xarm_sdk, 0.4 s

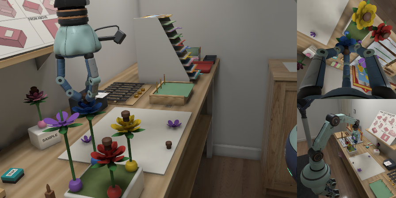R 520 205 1047, 1 -1 -100, -7 100 -1, 14, tips 0 -16 146, 13 7 147, -13 8 146. Base. Camera 191 677 1236, 34 -87 -36, -94 -33 -7
arm.set_servo_cartesian([520.2, 205.0, 1047.0, -179.5, 0.5, -175.9])
arm.set_gripper_position(84)
arm.move_thumb(0.0, -15.5, 146.2)
arm.move_index(13.0, 7.1, 146.5)
arm.move_middle(-12.8, 7.6, 146.1)
base.move(0.0, 0.0, 0.0)

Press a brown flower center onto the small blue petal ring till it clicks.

arm.set_servo_cartesian([520.4, 204.8, 1039.1, -179.5, 0.5, -175.9])
arm.set_gripper_position(163)
arm.move_thumb(0.0, 13.8, 126.9)
arm.move_index(-22.2, -13.1, 115.3)
arm.move_middle(22.7, -12.6, 115.8)
